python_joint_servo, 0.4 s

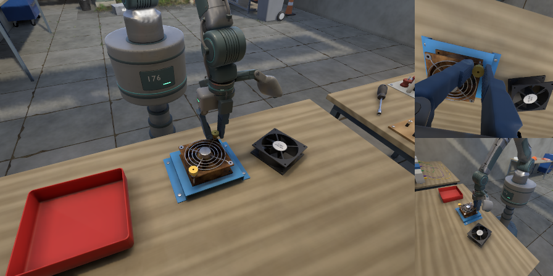R joints -7 47 97 0 35 13, 607 74 81, 1 0 -100, 9 100 0, 22. Torso joints 254. Camera 1027 -149 503, -67 30 -68, 40 92 1
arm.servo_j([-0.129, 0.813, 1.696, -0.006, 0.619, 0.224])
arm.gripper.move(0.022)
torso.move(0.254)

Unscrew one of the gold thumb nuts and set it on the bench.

arm.servo_j([-0.125, 0.803, 1.719, -0.006, 0.621, -0.743])
arm.gripper.move(0.000)
